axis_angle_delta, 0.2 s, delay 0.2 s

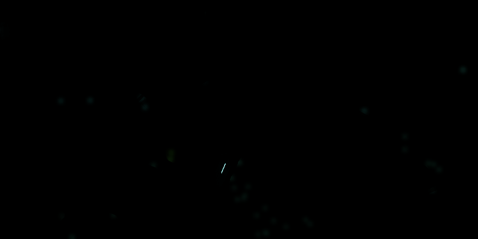R 270 -287 888, 0 0 -100, 0 100 0, 100. L 341 557 1202, 70 70 -14, 9 10 99, 100. Camera -589 557 1512, 68 -40 -61, -42 -90 12

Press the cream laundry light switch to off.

done
